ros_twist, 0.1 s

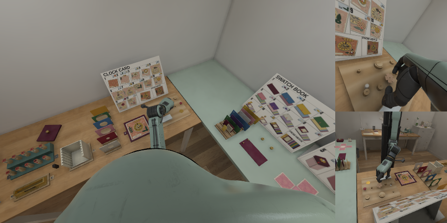R 624 -165 50, 19 -7 -98, 63 -75 18, 29, tips 22 23 129, 22 90 130, 8 53 89, -13 48 80. Base. Camera 98 -21 832, 53 -17 -83, -30 -96 0

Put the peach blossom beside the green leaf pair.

twist: {linear: {x: 0.054, y: -0.093, z: -0.069}, angular: {x: 0.19, y: 0.47, z: -0.50}}
gripper: {position: 0.029}
thumb: {thumb_x: 0.000, thumb_y: 0.000, thumb_z: 0.000}
index: {index_x: 0.000, index_y: 0.000, index_z: 0.000}
middle: {middle_x: 0.000, middle_y: 0.000, middle_z: 0.000}
ring: {ring_x: 0.000, ring_y: 0.000, ring_z: 0.000}
cmd_vel: {linear: {x: 0.000, y: 0.000}, angular: {z: 0.00}}
